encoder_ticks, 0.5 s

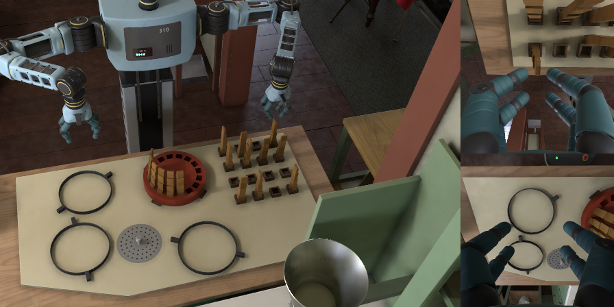R joints 101 74 -87 121 -80 100 138, 393 -290 1140, 0 0 -100, 0 100 0, 65, tips 19 -40 131, 19 40 131, -19 41 131, -19 -40 131. L joints 90 98 -94 125 -92 87 -63, 344 397 1041, 0 0 -100, 0 -100 0, 22, tips 19 19 131, 19 -19 131, -19 -19 131, -19 19 131. Torso joints 791. Base. Camera 1637 -260 2455, -61 24 -76, 28 96 7
3198,2893,1062,3424,1137,3190,3614,65,19,-40,131,19,40,131,-19,41,131,-19,-40,131,3074,3164,982,3476,999,3041,1335,22,19,19,131,19,-19,131,-19,-19,131,-19,19,131,791,0,0,2048

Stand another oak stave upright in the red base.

3198,2893,1062,3424,1137,3191,3615,64,19,-40,131,19,40,131,-19,40,131,-19,-40,131,3054,3159,964,3472,979,3007,1336,11,19,13,131,19,-14,131,-19,-15,131,-19,15,131,791,0,0,2048
